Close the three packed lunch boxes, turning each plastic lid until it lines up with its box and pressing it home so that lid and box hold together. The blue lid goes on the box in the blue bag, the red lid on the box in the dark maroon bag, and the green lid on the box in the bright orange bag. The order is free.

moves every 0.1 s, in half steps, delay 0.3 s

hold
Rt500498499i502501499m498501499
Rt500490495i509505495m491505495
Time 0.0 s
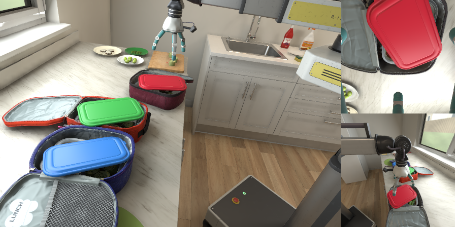C533 R504580511500600500423500436142t500418647i571541647m429541647e529519504

Rt500481488i518510489m482510489
Rt500477483i521512484m479512484
Rt500482485i517510486m483510486
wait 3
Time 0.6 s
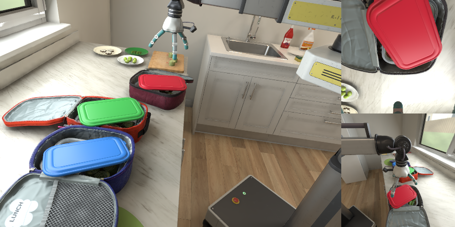C533 R504580511500600500423500436142t500397633i589551635m411551635e529519504

R504500499500502500500t500501500
R527500490502512496500t500504503i496498502m504498502
R555500480501524492500t500504503i494497505m506497505
R569498472503530490500t500517511i476486516m524486516
R570498474502532489500t500501501i499499500m501499500
R568498475502532489500i504502497m496502497
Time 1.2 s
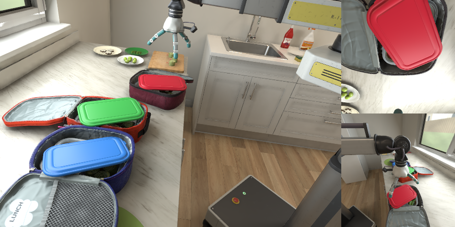C533 R506580511501600500421501438142t500392628i595555629m405555629e530519503

R568498475500530490500
R570498474500530490500
R570496474499530488500
R568496475499532488500i500500499
R562496477497530490500
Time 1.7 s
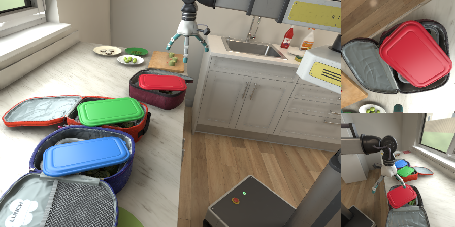C533 R524580504510600500408509462142t500396631i590552633m410552633e543519496

R541498485498518494500
hold
R500500500
hold
R494500502
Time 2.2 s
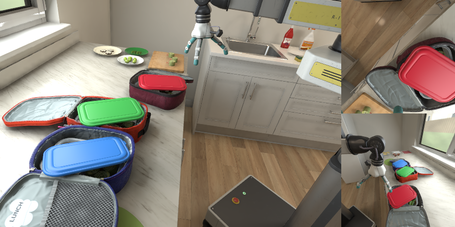C533 R541579497517598496402517486142t500395630i590552632m409553632e554519493

R463500514503500500500
R427500526504500499500
R406500531507498500500
R405500533507498500500
R408500533507498502500
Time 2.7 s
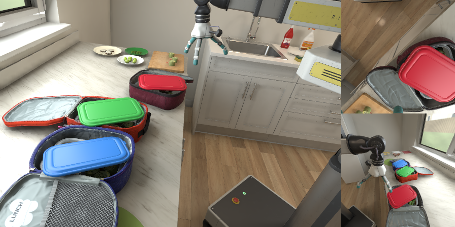C533 R538579498518598496402517486142t500395630i590552633m409553632e551519494

R414500531507498502500
R445500520
R479500508
hold
hold
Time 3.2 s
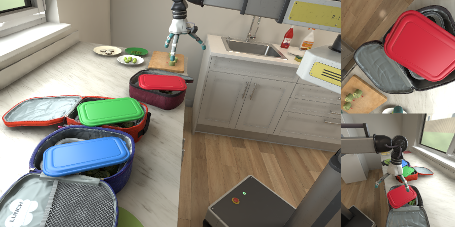C533 R514579507517598502403518486142t500395630i590552633m409553632e528519499

hold
R502506499e500506500
R502518499e500520500
R500534500e500534500
R497546500e500542500
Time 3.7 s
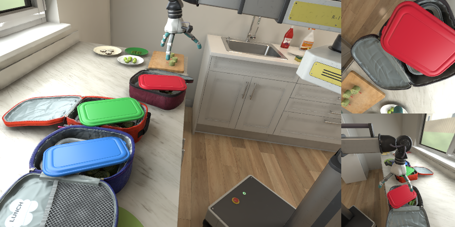C533 R511579508517598503403517486142t500395630i590552633m409553632e525519500

R500556500e503546500
R500558500e504546502
R500558500e503546500
R500560500e501546502
R500558500e501546502
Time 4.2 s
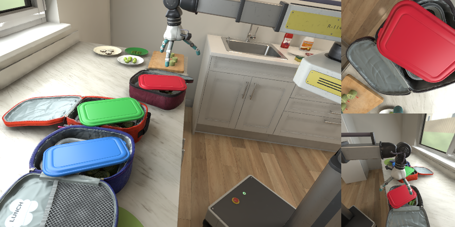C533 R511588508517599503402517486142t500395630i590552633m409553632e525527500

R500558500e501546502
R500558500e500546500
R500560500e501546502
R502558499e501546502
R500558500e501546502
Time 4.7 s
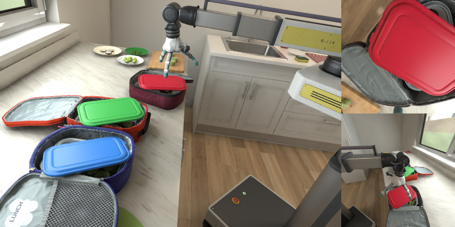C533 R511601508516599503402516486142t500395630i590552633m409553632e526540500

R500552500e498546501
R500542500e496544501
R500526500e497526500
hold
hold
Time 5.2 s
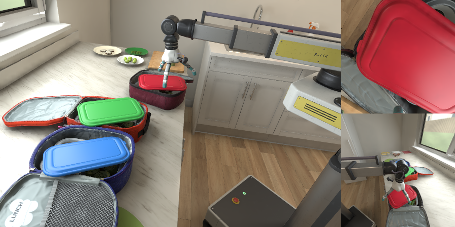C533 R511613508516599503402517486142t500395630i590552633m409553632e525552500

hold
hold
R501500502500502500500t500502501i498499501m500500499
Rt500505504i495497503m503498501
Rm503498502
Rt500503503i495497504m505497503
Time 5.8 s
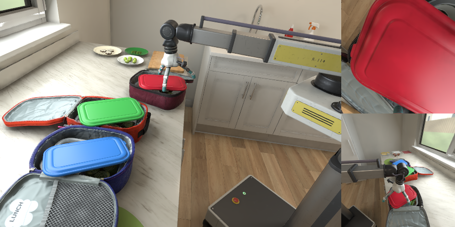C533 R511616508517598503403517486142t500395630i590552633m409553632e525556500

R499500498t500503503m505497504
R497500500t500504503i500501500m500501500
R497500500t500501500i498499501m502499501
R497500500t500502501i494497504m506497504
Rt500504502i489494506m511494506
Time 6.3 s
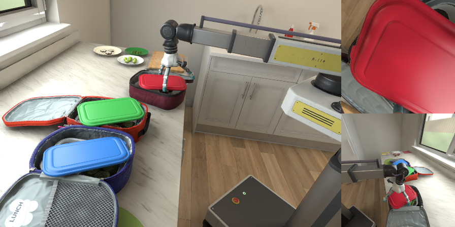C533 R511616508517599503402517487142t500400635i586549636m412550634e525556500

Rt500506503i487493507m513494507
Rm512495507
hold
Rt500501501
Rt500501501
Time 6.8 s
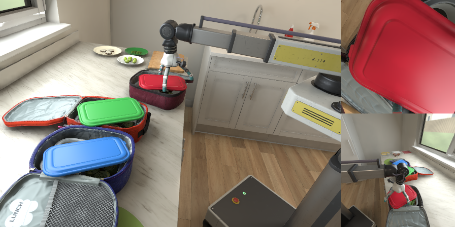C533 R511616508517599503402517487142t500406638i585546637m413548635e525556500

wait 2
R500496500
R500484500e498486501
R500476500i488497506e498476501
R500476500e498476501
Rm512497506
hold
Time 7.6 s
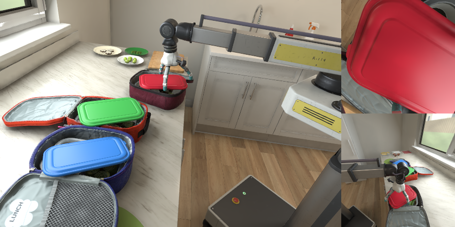C533 R511614508517599503402517487142t500409639i585545637m414546636e525555500

hold
hold
R496500495504514502500
R493500490510528503500
R491500487511534502500
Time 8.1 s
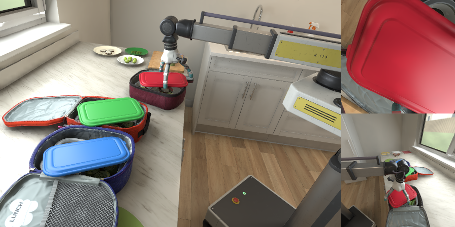C533 R511612508517598503402517487142t500409639i584545637m414546636e524552500

R489498485511534502500
R491498487511534502500
R491498487513534501500
R491498487512534499500
R489498485512534499500
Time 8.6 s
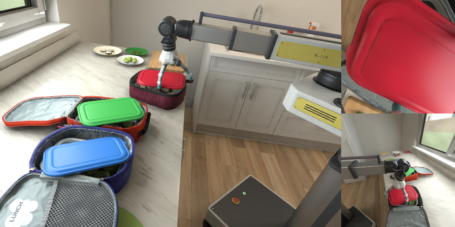C533 R509612505517598506402516513142t500409639i584545637m414546636e523552496

R489496485512534499500
R491496487510530497500
R492498493506520498500
hold
hold
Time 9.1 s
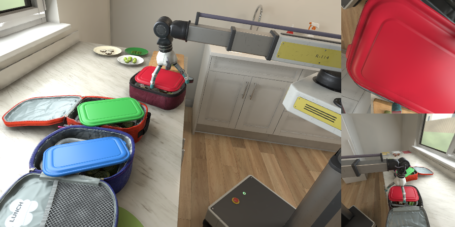C533 R506611502521597511411514543142t500409639i584545637m414546636e519552490

hold
hold
R500504500
R502518499e502518499
R500532500e502534499
R500540500e502540499
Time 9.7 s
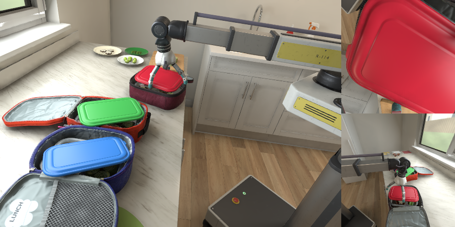C533 R505611501522597511414514549142t500409639i584545637m414546636e517552489

R500536500e500536500
R500520500e502520499
hold
hold
hold
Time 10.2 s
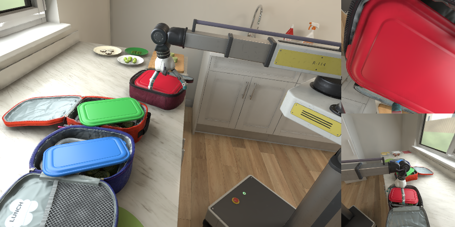C533 R505619501522597511414514549142t500409639i584545637m414546636e517559489

hold
Rt500499499i489497505m511497505
R503500500t500495497i496501503m505500503
Rt500489493i504506497m498505498
Rt500487491i507508494m494507495
Ri507507494m494506495
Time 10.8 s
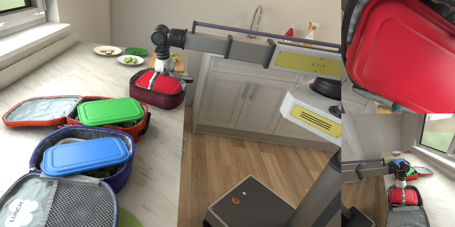C533 R505619501522597511414514549142t500409639i585544637m414546636e517560489

Ri507506493
Rt500499499i507505494m499501499
Ri506504494
Ri506503495
R502500499
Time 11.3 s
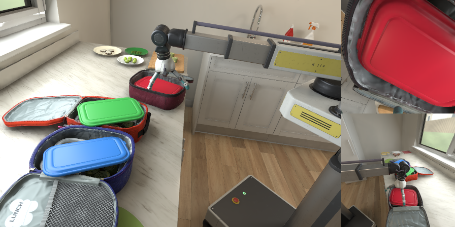C533 R506619502522597512414514549142t500395630i589552633m408553631e517560489

hold
R504500499i504500497
R506500501
Ri503499498
R504500502
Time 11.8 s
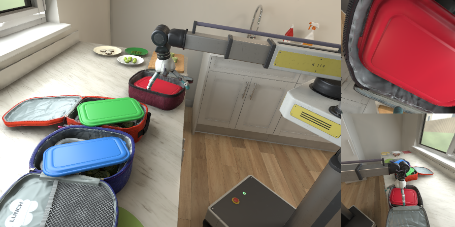C533 R506619501522597512414514549142t500395630i593555630m408553631e517560489

hold
Ri501500499
Ri499500501
Ri498500501
hold
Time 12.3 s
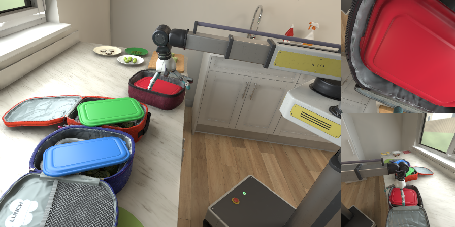C533 R507619502522597511414514549142t500395630i594553630m408553631e518560490

hold
R501498502
R501488502e500488500
R501478502e500478500
R500474500e500476500
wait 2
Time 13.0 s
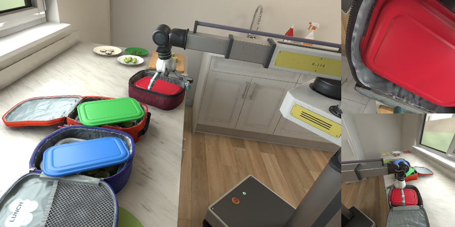C533 R507619502522597511414514549142t500395630i592553631m408553631e518559490

hold
hold
hold
R490500503t500503503i497498502m504498502
R480500507498500501500t500506506i493496505m507496505
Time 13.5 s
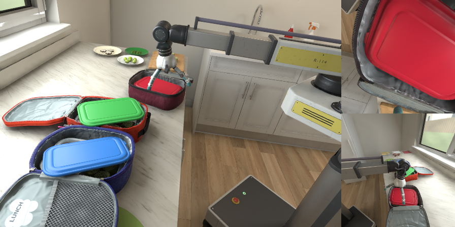C533 R507615502522597511414514549142t500395630i592553631m408553631e518556490

R476502508495500504500t500509508i491495507m509495507
R475502506494500505500t500511508i490494508m509495507
R475502506493500508500t500511508i491495507m510495508
R475504506494500509500t500511507i491495507m510494507
R478504507495500511500t500510506i491494506m510494506
R478504507495500511500t500510504i490494504m510494504
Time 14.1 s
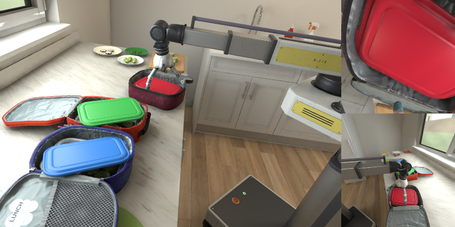C533 R502616503520598509414513548142t500404638i583548638m417548638e515556492

R479504508495500511500t500508502i489494502m509495502
R480502510495500511500t500506501i493496501m507496501
R489502508495500511500t500504500i496498500
R500502507494500512500t500503500
R506500508495500514500t500499502i494496502m506497502
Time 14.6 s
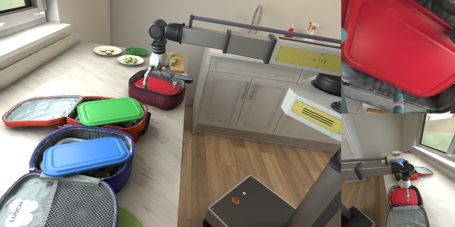C533 R496617505511599505413508548142t500420646i568539646m432539646e513556496

R506500508495500511500t500499500i500500501m501500500
R504500505t500501500i499500500m501500500
R501502502500500503500t500505500i496497501m504497501
Rt500509501i489494502m511494502
R500500500t500500499i502501500m498501500
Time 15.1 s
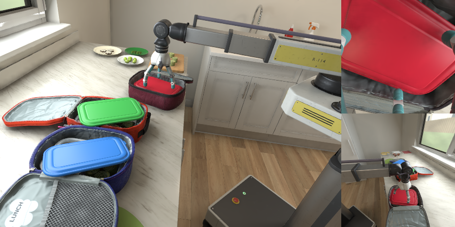C533 R495617507501600500412501548131t500423648i562536647m438536647e519556500

Rt500498499i506503499
Rm492504498
R500500500
R500504500i501501499
R500506500
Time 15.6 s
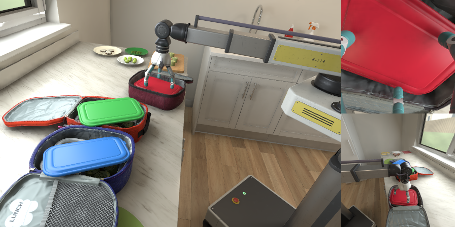C533 R495617507500600500412500548127t500427647i561535648m439535648e519556500

R500508500
R500508500
R500508500
R500508500
R500510500
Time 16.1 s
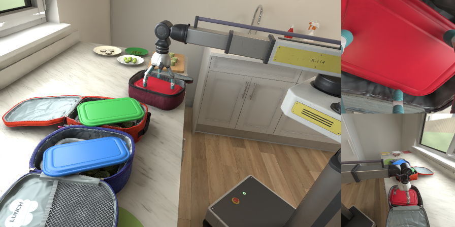C533 R495618507500600500412500548132t500426647i564537647m436537647e519557500

R501510502
R498502501e500500500
hold
R496504501i499498501
hold
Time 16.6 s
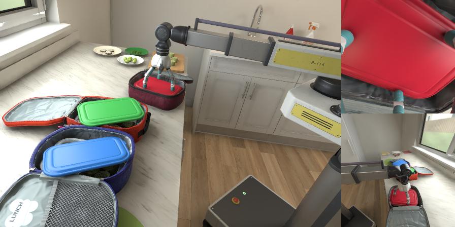C533 R495620507500600500412500548133t500426647i565538646m436538646e519559500

Rm501499501
hold
R498498501
R498486501i499498501e503482500
R498466501e500466500
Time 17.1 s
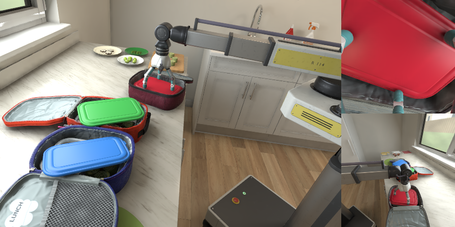C533 R495620507500600500412500548133t500426646i565538646m435538646e519559500

R502446499i500500501e498454501
R500440500i500501500e498450501
R500442500m499501500e498452501
R500446500e498454501
R500460500e500460500
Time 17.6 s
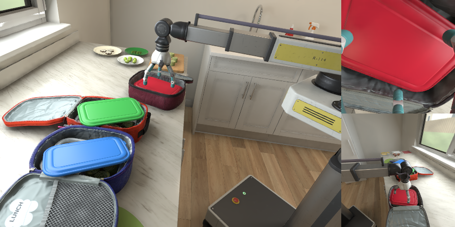C533 R495615507500600500412500548132t500426647i564536647m436536647e519553500

R500480500
R500496500
hold
hold
R484500462498486497500t500497500i503502500m498501500
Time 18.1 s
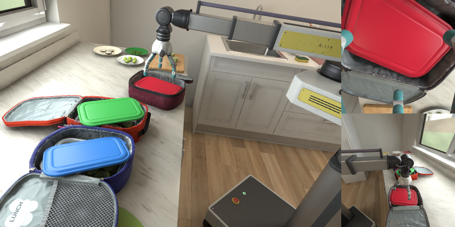C533 R495604507500600500412500548133t500426647i564537647m435537647e519543500

R467500425496470495500t500494500i506503500m495503500
R457500405498462494500t500491499i508505499m493504499
R460500405498462494500t500490497i509505497m491505497
R461498407498464494500t500489495i509505495m491505495
R460498405498464491500t500489493i509505493m490506493
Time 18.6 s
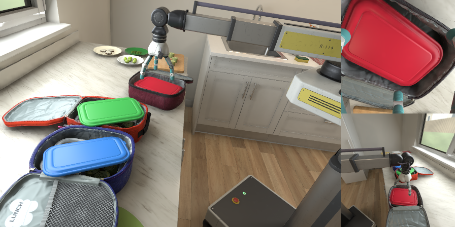C533 R490604497502600499407502535142t500421647i569540647m431540647e515543494

R460498405498464491500t500489492i510506492m490506492
R460498408498464494500t500489491i511506491m490506491
R461498407500464493500t500489492i511506492m489506492
R461498407501464494500t500493494
R459498406501462494500
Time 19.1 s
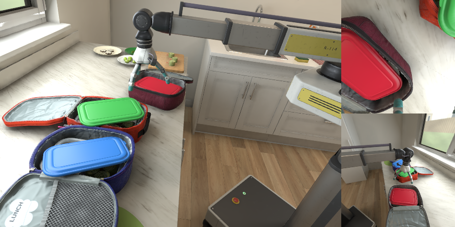C533 R480604472509600500400509503142t500404638i582547639m418547639e501543473

R461498407501462494500
R460498405502464493500
R462498411502466493500
R476498443499478496500
R491500482499492498500
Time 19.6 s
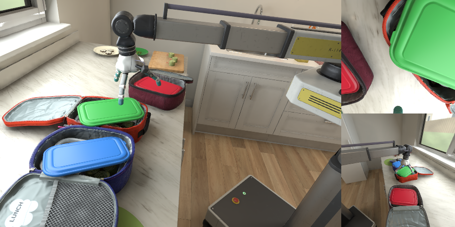C533 R469604448514599505406515470142t500396631i591552632m408553632e487543449

hold
R501500502
hold
R500510500e500510500
R500526500e500528500
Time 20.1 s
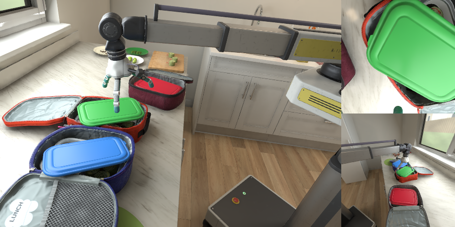C533 R465603439516598507411517458142t500396630i591552632m408553632e480543437

R500544500e503540500
R500552500e503546500
R501550502e503548500
R500540500e500542500
R500524500e500524500
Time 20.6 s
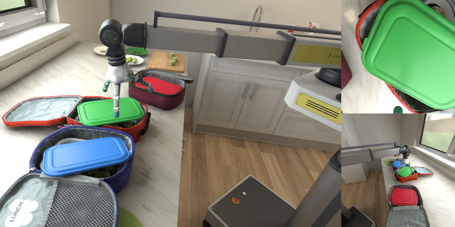C533 R465610439516598507411517458142t500396630i591552632m408553632e480548437

hold
hold
hold
hold
Rm499501499
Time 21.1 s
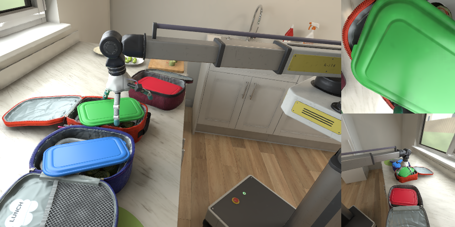C533 R465616439516598507411517458142t500396630i591552632m408553632e480556437

R499500498t500503503i496498502m503499501
R499500498500502500500t500504504m506497504
R499500498t500504504i496498503m504498502
R497500500t500505504i495498504m504497503
Rt500504503i499500500m499500499
R497500500t500502501i496498502m503498502
R497500500t500504502i492496505m507497505
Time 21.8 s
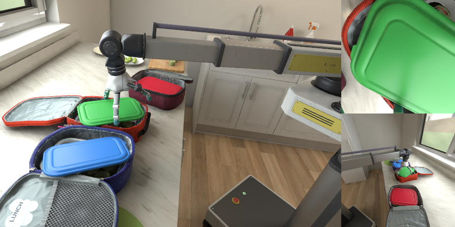C533 R465616438516598507410517459142t500400634i587550634m413551634e480556437

Rt500506503i488493507m512494507
Rt500506503m511494507
hold
Ri489496506m511496506
hold
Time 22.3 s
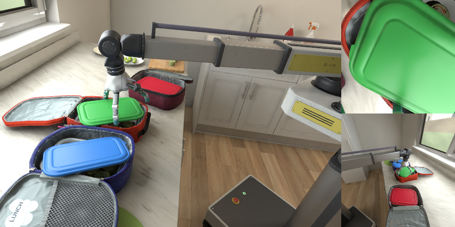C533 R464616438516599507410517459142t500407639i585547636m413548635e479556437

R503498500
R503490500e499492498
R500480500e499480498
R500474500e499476498
R500482500e499482498
hold
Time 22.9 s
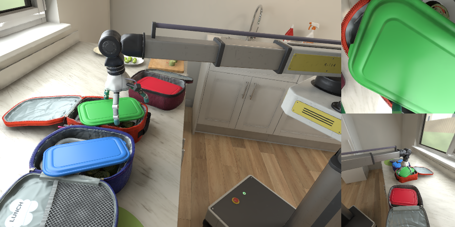C533 R464616438516599507410517459142t500409640i585545637m414547636e480555436

hold
hold
hold
hold
R501500494494514499500
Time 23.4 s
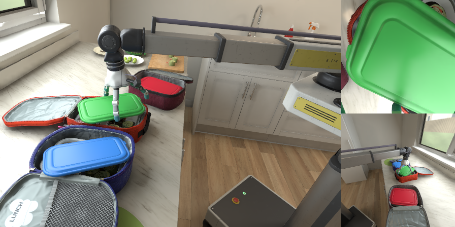C533 R464612438516598507410517459142t500409640i585545637m413546636e479552436

R499500488489528498500
R498500487486536498500
R499498486484536499500
R499498486486536501500
R499496486486536501500
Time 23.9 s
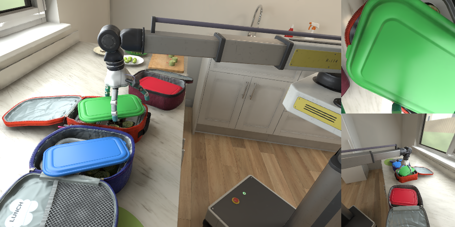C533 R464612437517599502407517467142t500409640i585545637m413546636e479552438

R498496484485536503500
R499496486485532503500
R501496492491520502500
hold
hold
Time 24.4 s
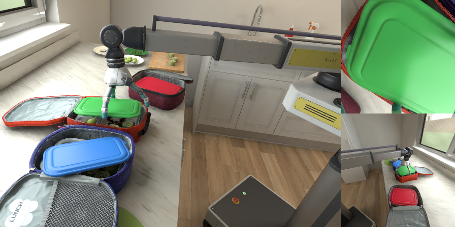C533 R463612432514598484401514497142t500409640i585545637m413546636e480552444

hold
hold
R500500500
R500510500e500510500
R500526500e500526500
